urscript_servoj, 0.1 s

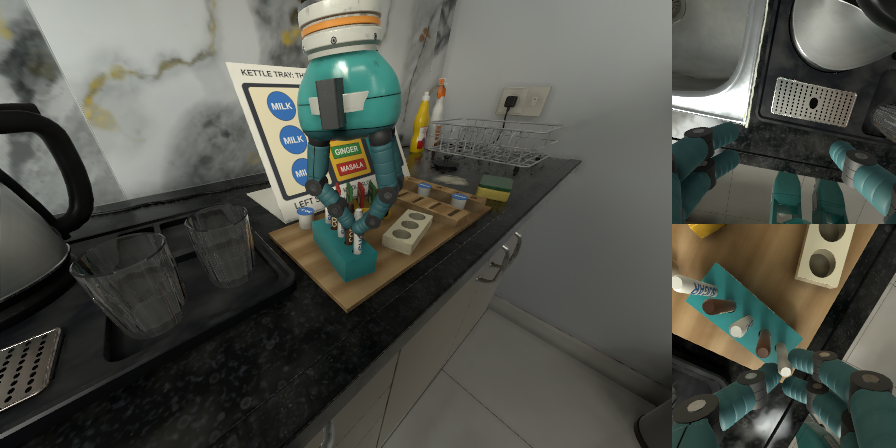R joints 83 69 -72 129 -90 91 45, 340 -210 95, -4 -12 -99, -84 -54 10, 2, tips 0 -10 146, 12 11 147, -12 6 146. L joints 133 72 -114 114 -63 72 -23, 410 208 219, 1 -1 -100, 19 -98 1, 70, tips 0 44 146, 12 -42 147, -12 -42 147. Torso joints 476. Base. Head -38 30. Camera 179 -56 214, 68 -53 -50, -62 -79 0
servoj([1.4527, 1.1982, -1.2522, 2.2519, -1.5726, 1.5876, 0.7931]) # right
rq_move(252) # right
set_thumb([0.000, -0.010, 0.146]) # right
set_index([0.012, 0.011, 0.147]) # right
set_middle([-0.012, 0.006, 0.146]) # right
servoj([2.3137, 1.2621, -1.9847, 1.9934, -1.0926, 1.2502, -0.4061]) # left
rq_move(114) # left
set_thumb([0.000, 0.044, 0.146]) # left
set_index([0.012, -0.042, 0.147]) # left
set_middle([-0.012, -0.042, 0.147]) # left
set_torso([0.476])
set_base([0.000, 0.000, 0.0000])
set_head([-0.6630, 0.5235])

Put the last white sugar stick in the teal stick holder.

servoj([1.4523, 1.1978, -1.2525, 2.2528, -1.5727, 1.5874, 0.7942]) # right
rq_move(239) # right
set_thumb([0.000, -0.014, 0.146]) # right
set_index([0.012, 0.015, 0.147]) # right
set_middle([-0.012, 0.010, 0.146]) # right
rq_move(113) # left
set_thumb([0.000, 0.045, 0.146]) # left
set_index([0.012, -0.043, 0.147]) # left
set_middle([-0.012, -0.043, 0.147]) # left
set_base([0.000, 0.000, -0.0001])
set_head([-0.6619, 0.5229])
